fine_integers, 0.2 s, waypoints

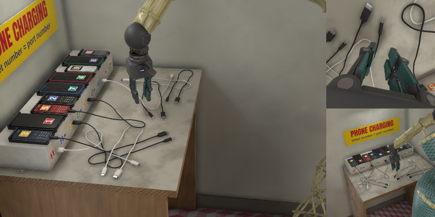R 736 -374 65, 1 -9 -100, 98 19 -1, 30. Base. Camera 825 929 802, -11 -85 -52, -99 15 -4
73596,-37432,6523,19543,23772,-992,2986,0,0,0

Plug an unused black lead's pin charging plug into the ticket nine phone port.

72365,-35379,5604,18130,24728,-970,2989,2,0,-1
